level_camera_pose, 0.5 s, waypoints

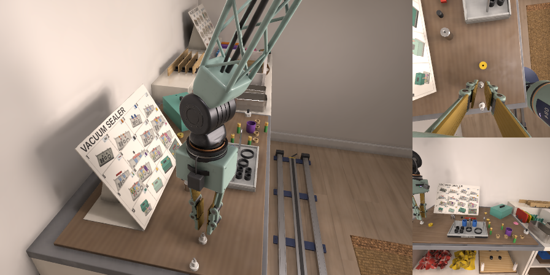R 11 592 495, 1 100 0, 89 0 -45, 22. Base. Camera 674, 1 55 84, 100 -2 0
R503648374501600500589500455022 B500500500

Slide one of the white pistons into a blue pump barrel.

R503653374
